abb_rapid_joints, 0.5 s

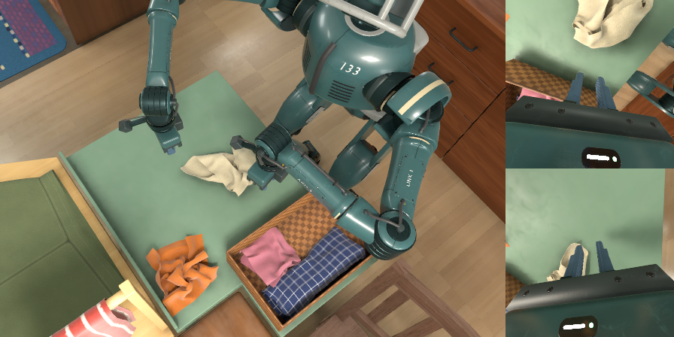R joints 109 26 -113 83 -70 79 62, 518 -128 88, -1 0 -100, -18 -98 0, 24. L joints 93 36 -84 116 97 -96 4, 379 106 106, -1 0 -100, -97 -24 1, 25. Torso joints 247. Base. Camera 734 437 1212, -28 -31 -91, -79 61 4
T_ROB_R: MoveAbsJ [109.2,26.1,-112.8,83.5,-70.5,79.0,62.4], vmax, fine, tool0;
T_ROB_R: g_MoveTo 24.3;
T_ROB_L: MoveAbsJ [93.2,36.3,-83.5,116.0,96.8,-96.4,4.2], vmax, fine, tool0;
T_ROB_L: g_MoveTo 24.8;
Set_torso [247.1];
Set_base [0.0,0.0,0.0];

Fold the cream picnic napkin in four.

T_ROB_L: MoveAbsJ [89.1,32.7,-85.7,109.3,91.2,-93.6,-15.4], vmax, fine, tool0;
